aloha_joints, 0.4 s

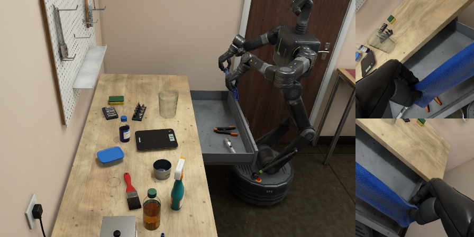R joints 51 26 -50 121 37 -110 59, 404 -83 291, -15 1 -99, 99 6 -15, 5, tips 16 29 125, 22 49 125, 2 48 126, -12 47 122, -28 49 109. L joints 90 53 -96 125 60 -76 73, 403 169 289, -15 0 -99, -99 6 15, 5, tips 15 -29 125, 22 -49 125, 2 -48 126, -13 -47 121, -28 -49 109. Torso joints 390. Base. Camera 884 1925 1242, -7 -83 -56, -100 5 5
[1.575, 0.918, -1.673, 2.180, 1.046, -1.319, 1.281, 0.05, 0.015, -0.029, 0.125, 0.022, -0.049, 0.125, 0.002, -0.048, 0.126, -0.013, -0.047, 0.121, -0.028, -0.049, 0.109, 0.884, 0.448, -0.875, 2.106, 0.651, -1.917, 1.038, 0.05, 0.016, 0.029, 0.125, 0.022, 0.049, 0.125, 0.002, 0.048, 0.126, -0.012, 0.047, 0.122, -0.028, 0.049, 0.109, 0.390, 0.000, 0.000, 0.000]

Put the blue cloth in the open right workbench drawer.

[1.576, 0.921, -1.673, 2.186, 1.046, -1.321, 1.284, 0.00, 0.018, -0.061, 0.112, 0.019, -0.033, 0.117, 0.004, -0.039, 0.121, -0.013, -0.048, 0.121, -0.028, -0.049, 0.109, 0.883, 0.449, -0.874, 2.112, 0.652, -1.921, 1.041, 0.00, 0.019, 0.062, 0.112, 0.019, 0.032, 0.117, 0.005, 0.039, 0.121, -0.012, 0.048, 0.122, -0.028, 0.049, 0.109, 0.390, 0.000, -0.001, -0.001]
